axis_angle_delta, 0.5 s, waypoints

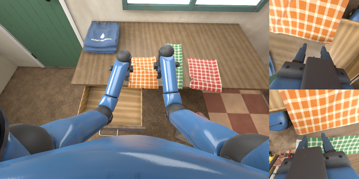R 590 -143 873, 10 0 -99, 99 3 10, 50. L 571 78 861, 16 0 -99, -99 -3 -16, 51. Base. Camera 95 3 1545, 47 2 -88, 4 -100 0

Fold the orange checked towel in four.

right position: 6.3 2.5 -2.1; rotation: 0.00 1.00 0.08 5.8
left position: 7.7 -3.2 -0.9; rotation: -0.01 1.00 0.00 9.0; gripper: 5.2
base: 0.0 0.0 0.0
